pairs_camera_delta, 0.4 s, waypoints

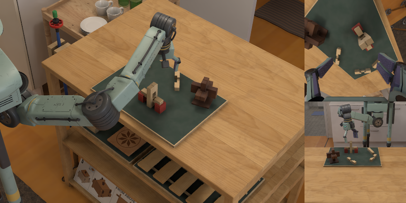R 25 -112 1876, -4 58 82, -98 13 -14, 112. Base. Camera 1380, 1 -71 -70

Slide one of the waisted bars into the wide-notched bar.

position x=+25 y=-17 z=+26 rotation rx=-10.1 ry=-16.2 rz=-22.8 grip=-1 | base forward=+0 left=+0 turn_left=+0.0
